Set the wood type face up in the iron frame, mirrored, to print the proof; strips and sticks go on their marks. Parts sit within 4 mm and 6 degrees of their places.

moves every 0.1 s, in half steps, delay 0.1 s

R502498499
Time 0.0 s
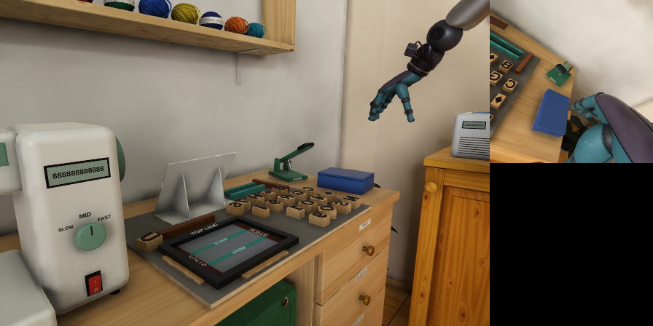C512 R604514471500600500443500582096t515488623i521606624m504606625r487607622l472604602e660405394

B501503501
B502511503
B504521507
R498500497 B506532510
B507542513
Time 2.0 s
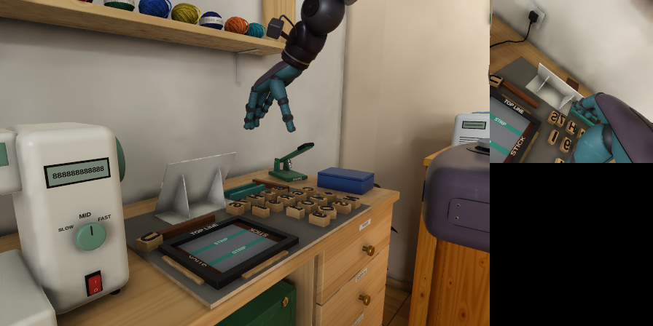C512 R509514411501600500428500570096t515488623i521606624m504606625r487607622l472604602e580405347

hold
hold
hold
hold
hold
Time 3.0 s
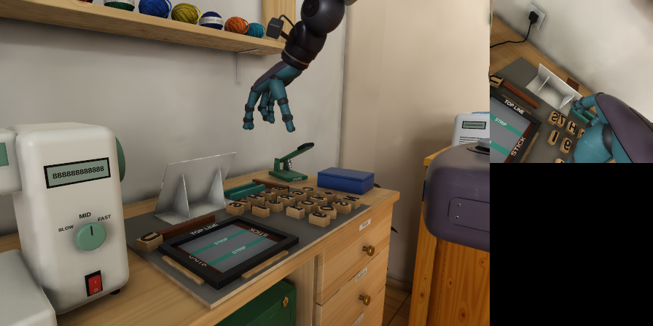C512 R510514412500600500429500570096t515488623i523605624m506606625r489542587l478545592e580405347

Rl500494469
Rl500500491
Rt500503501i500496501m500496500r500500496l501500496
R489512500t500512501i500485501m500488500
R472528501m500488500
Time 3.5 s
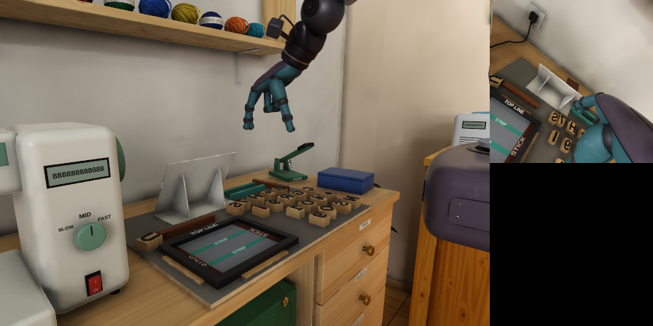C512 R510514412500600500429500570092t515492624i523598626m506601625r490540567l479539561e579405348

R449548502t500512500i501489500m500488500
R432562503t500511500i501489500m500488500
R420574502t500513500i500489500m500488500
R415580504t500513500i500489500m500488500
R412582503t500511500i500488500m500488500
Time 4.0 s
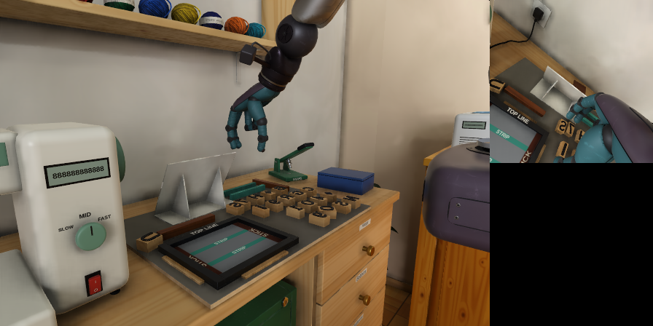C512 R495527413501600500429501570052t515513624i524579626m506581625r490540567l479539560e560410355

R412582503t500510500i500493500m500488500
R414580502t500509500i500494500m500495500
R414580502t500503500m500496500
R416582503t500503500
R419584504t500504499i499496499m500496499r500501499l500500499
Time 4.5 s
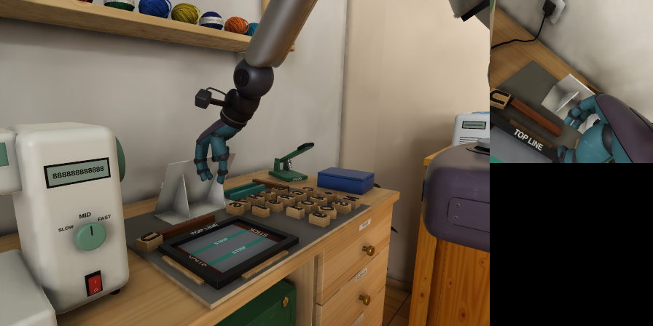C512 R476545413501600500429501570031t515523624i524569626m506570625r490540567l479539560e536423359

R434584502t500502500i500499500m500499500
R453584503
R474572500
R489558500
R497534499
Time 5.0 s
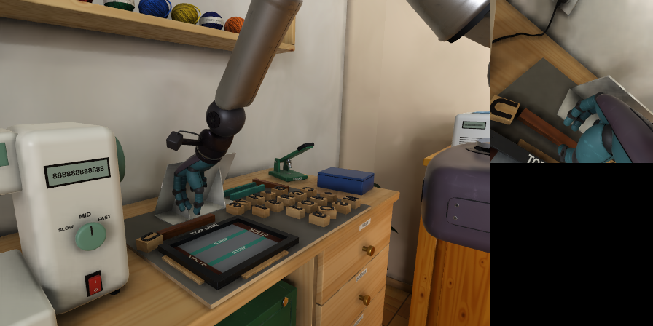C512 R465562414501600500429501570028t515525624i524568626m506568625r490541566l479539559e523438362

R502516499
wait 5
R504498500
hold
R504496500
hold
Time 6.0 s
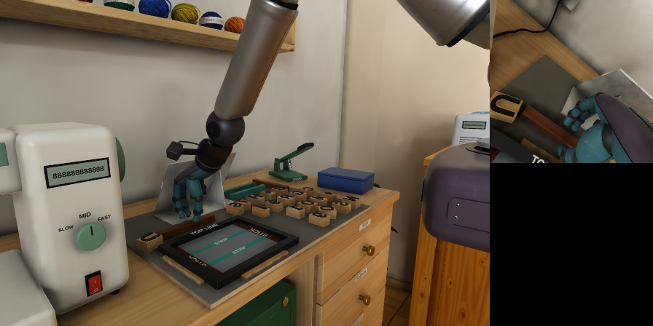C512 R465565414500600500429500570028t515525624i524568626m506568625r490541566l479539559e522439362

hold
hold
R501508502
R499516503501502502500
R499524503
R501522502
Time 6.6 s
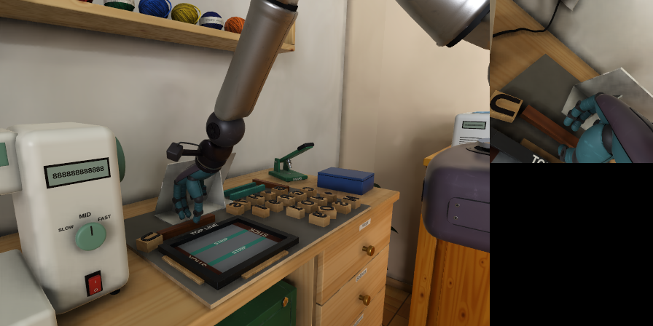C512 R465566414500600500429500570028t515525624i524568626m506568625r490541566l479539559e521441363

hold
hold
hold
hold
Rt500505500i500494500m500495500
hold
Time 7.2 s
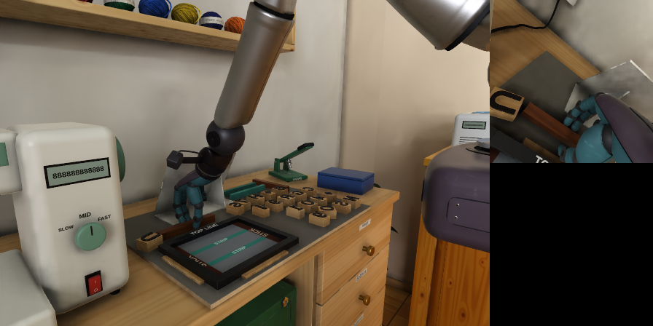C512 R465569414500600500429500571026t515526624i524567626m506567625r490541566l479539559e520442363

Rt500505500i500494500m500495500
Rt500504500i500493500m500495500
Rt500504500i500494500m500495500
Rt500500499i500499500m500494500
Rt500504499i499496499m500499499
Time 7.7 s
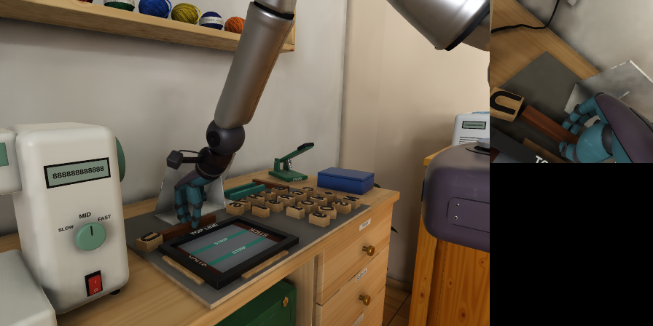C512 R465569414500600500429500571015t515530625i524560626m506560626r490541566l479539559e520442363

R502500499t501510497i499495498m500498498r500500499l500501499
Rt501514496i499493497m500497497r500500497l501500497
Rm500495498l501500497
R502484499r500500497l501500497
R502460499500498500500r500500497
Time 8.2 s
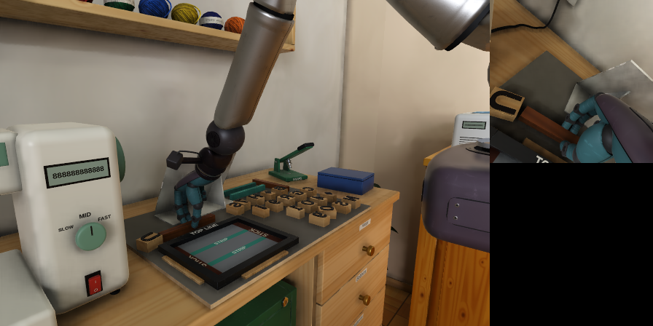C512 R465568414500600500429500571013t515531624i524559625m506560625r490540562l479539556e520442363

R506444493500490500500l500500498
R507442482500476500500r500500497l500500498
R510456472502464499500
R509472466502458499500t502512497r500501497l500501498
R510486463502456499500
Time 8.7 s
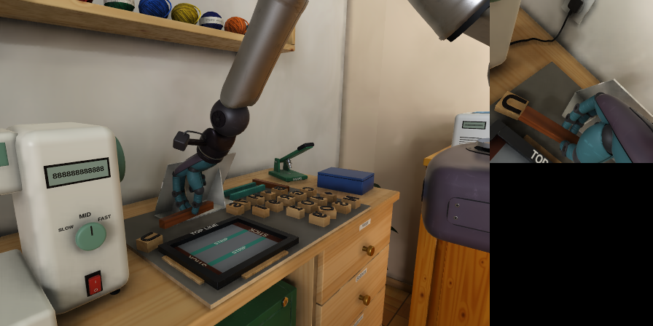C512 R466559410500600501418500557013t515531624i524559625m506560625r491541558l479540553e529433369

R510494463503454501500
R512498462501454502500r499501499l500501499
R510496463501454502500
R510496463501456502500
R510498463503456501500r500501499l500501499
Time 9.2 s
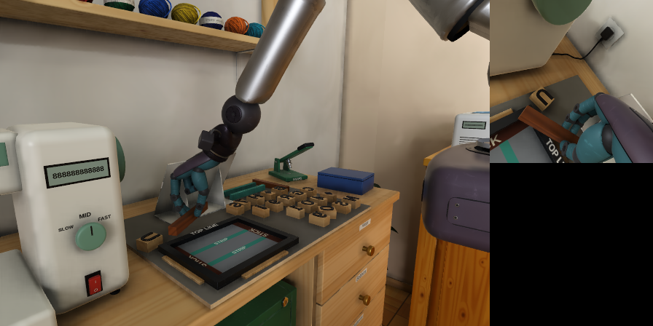C512 R468558402500600503403499526013t515531624i524559625m506560625r490542557l478541551e540431384

R510498463502454499500
R510498463500454500500
R510498463500454500500
R510498463501456502500
R510498463501456502500
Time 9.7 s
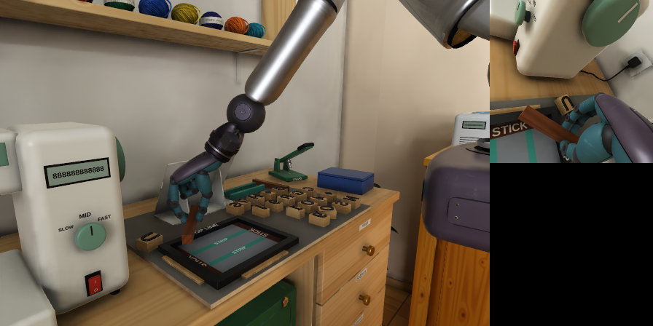C512 R469558394499600504400499492013t515531624i524559625m506560625r490543556l478542551e551436399

R510498463503456501500
R510498463502454499500
R510500463502454499500
R510500463500454500500
R511498465501456502500
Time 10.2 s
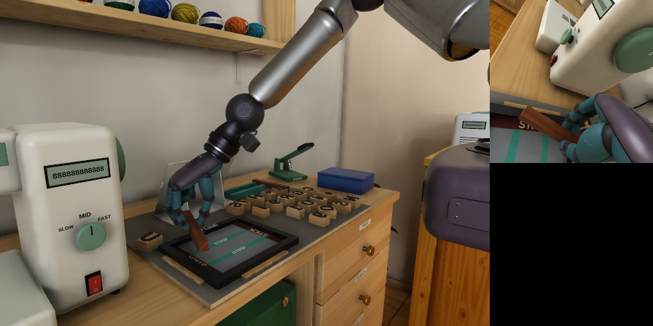C512 R471558386497600505409499459013t515531624i524559625m506560625r490543556l478542551e561448413

R510500463501456502500
R510502463503456501500
R509512466502458499500
R508524473502466499500
R507528480500476500500
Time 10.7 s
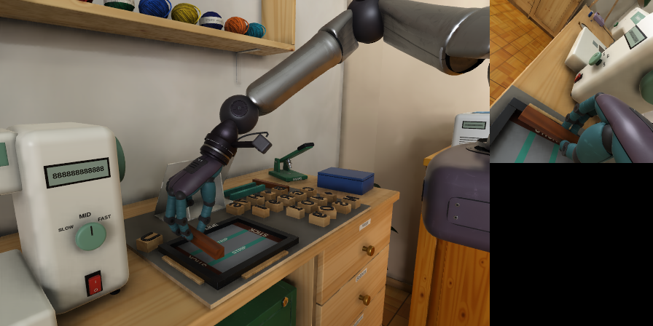C512 R473560379495600505426500433013t515531624i524559625m506560625r490543556l478542551e564460421

hold
hold
hold
hold
R500500500502504499500
R498500501504508498500
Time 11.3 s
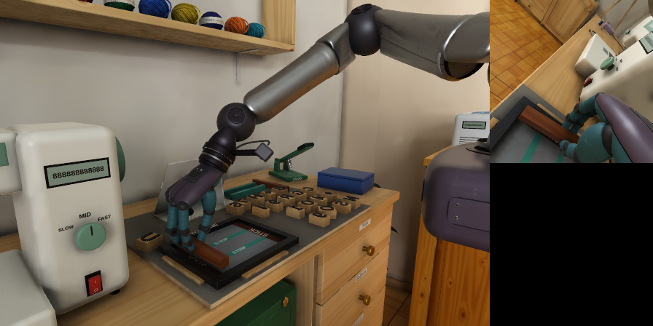C512 R473562377495600505430500429013t515531624i524559625m506560625r490543556l478542551e563464422

R498508501504508498500t503512496
R500516500
R504514498
R505508496
R505504496497500497500
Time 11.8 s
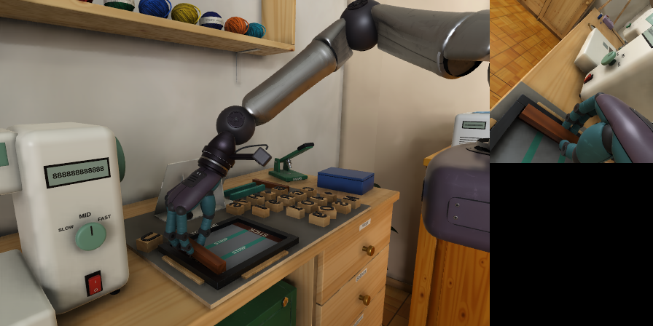C512 R473565377496600507427502432013t516531624i525560626m506560625r490543556l478542551e561462420

R502506499495500493500
R500510500492500492500
R500510500492500492500
R499506498
R498502496
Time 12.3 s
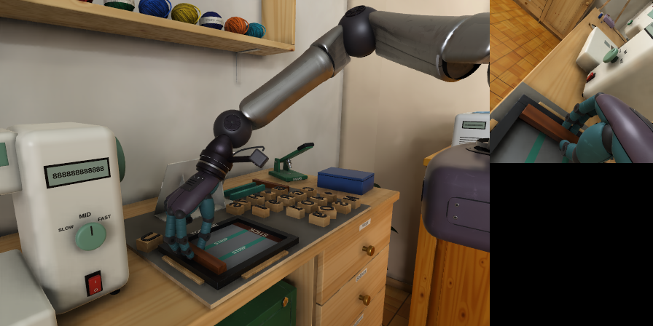C512 R473567377500600502427502432013t516531624i525559625m506560625r490543556l478542551e560466421

R498500496
hold
hold
hold
Rt501506499i499497500m500497499
R500498500t499500500i500499500m500499500
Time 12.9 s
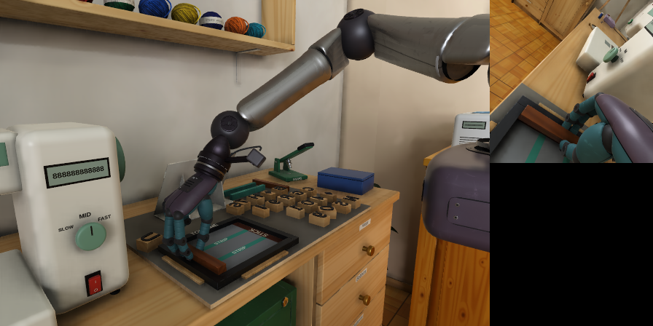C512 R472567377501600502427502432014t515531624i524559625m506560625r490543556l478542551e560466421

Rt500498500i500502500m500502500
Rt500497500i500504500m500504500
Ri500504500
hold
Rt500501500m500501500
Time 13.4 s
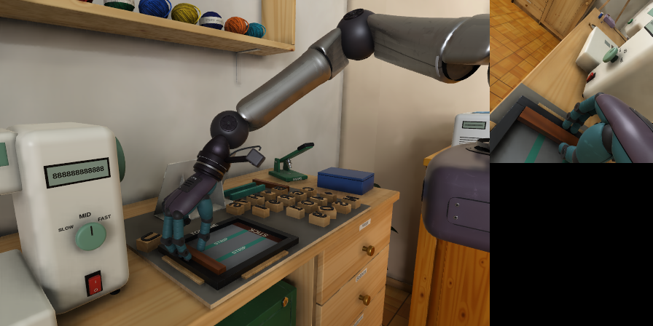C512 R472567377501600502427502432021t515527624i524563625m507564625r490543556l478542551e560466421

hold
R504486505500504500500t500498500i500507500m500505500r500500503l500498503
R508466514500510500500i499508500r500499504
R514456527500520500500i499505500r500497504l501498506
R521464543500532500500i500501500r500498505l501500504
R526480554500542500500t500499500i500499500r500499505l500500502
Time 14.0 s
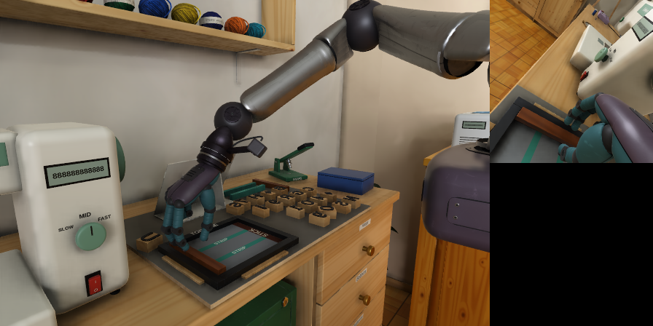C512 R474561381501600502420502440029t515526624i524570626m507569625r490540561l479540556e564459420

R527492562500546500500r500501503l500500502
R527496562500546500500r500500502
R527496562501546502500r500500502
R529498562501546502500l500500501
R527498562501548502500
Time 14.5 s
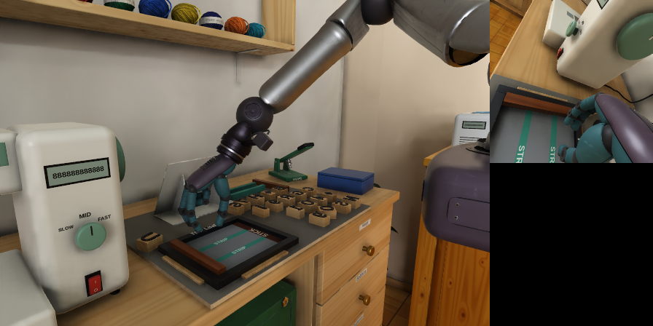C512 R479560394501600501404502470029t515525624i524569625m507569625r490540566l478540558e568447415

R527498562500548500500
R527498562500548500500l501500501
R529498564500546500500
R527498562501546502500
R528498564501548502500
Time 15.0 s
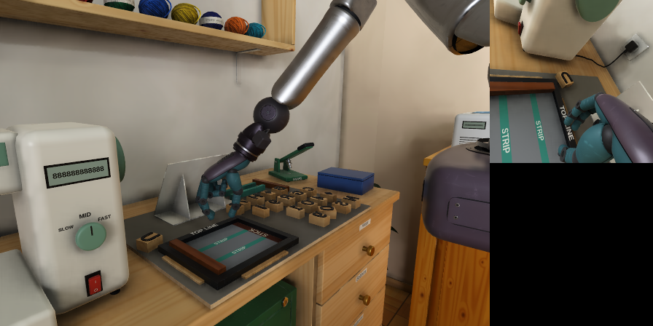C512 R485560408501600500400501506029t515525624i524569625m507569625r490540566l479540559e565437407

R527498562500548500500
R529498562502546499500
R527498562502546499500
R527496562502546499500
R527498562500548500500
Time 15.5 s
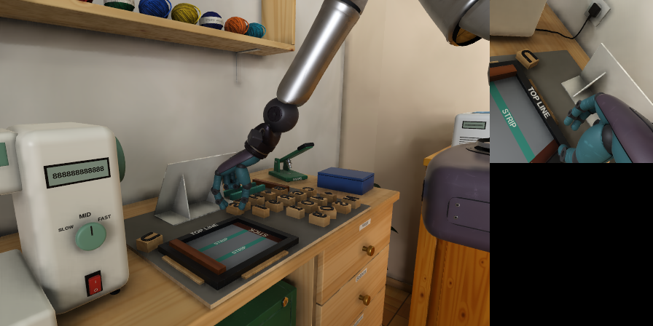C512 R491560422501600500408501540029t515525624i524569625m507569625r490540566l479540560e557431398

R527498562500548500500
R527498562501548502500
R527498562503546501500
R529498562502546499500
R529498562502546499500
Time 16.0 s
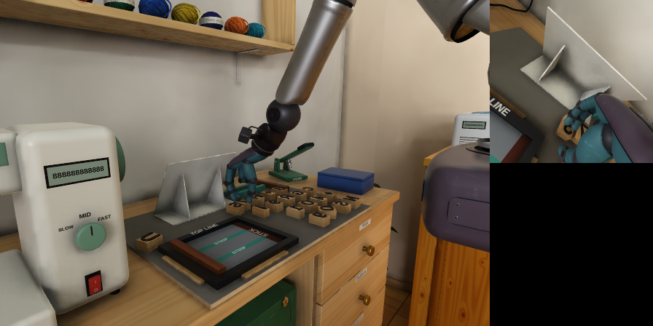C512 R496560435501600499428501569029t515525624i524569625m507569625r490540566l479540560e549430391

R529498562500548500500
R527498562500548500500
R527498562502546499500
R527498562502546499500
R529498562502546499500
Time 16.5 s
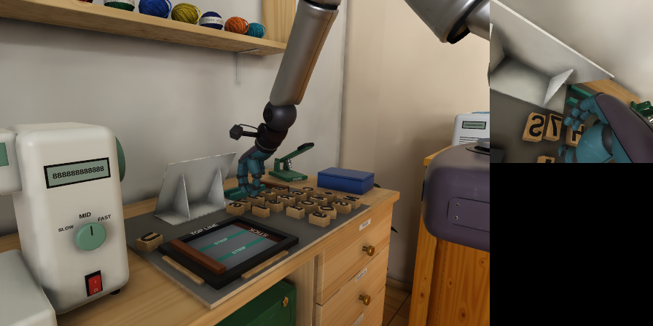C512 R502560449501600499457501590029t515525624i524569625m507569625r490540566l479540560e537434383

R527498562502548499500
R527498562502548499500
R527498562502548499500
R527498562501546502500
R527498562501546502500
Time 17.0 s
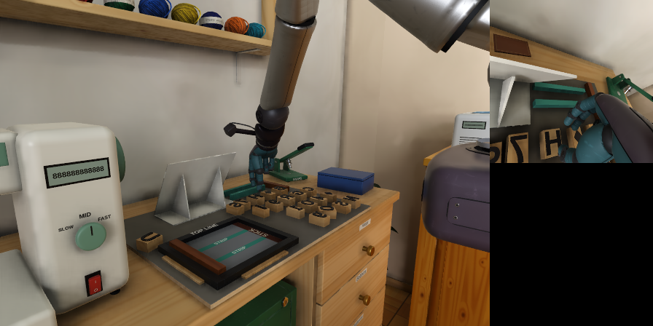C512 R507560463500600499491501600029t515525624i524569625m507569625r490540566l479540560e523444376

R527498562502546499500
R527498562502546499500
R526498561502546499500
R529498562500548500500
R529500562500548500500
